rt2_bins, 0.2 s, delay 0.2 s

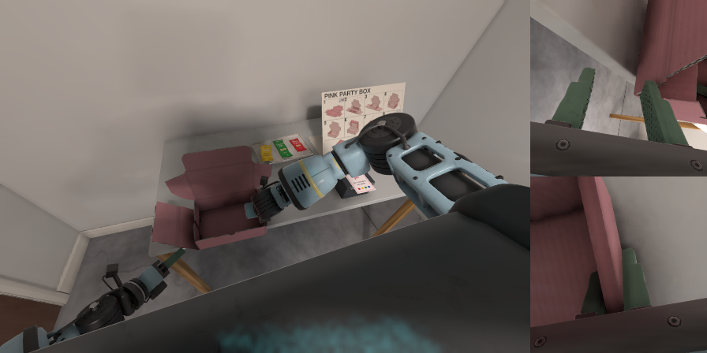R 478 -113 799, 45 0 -89, -5 -100 -2, 9. L 392 180 810, 67 -56 -49, -3 -68 74, 45. Base. Head -17 49. Camera 117 -24 1416, 63 -19 -75, -30 -96 0

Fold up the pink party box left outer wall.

0 128 128 128 128 128 128 255 139 121 136 127 139 115 150 128 128 128 128 128
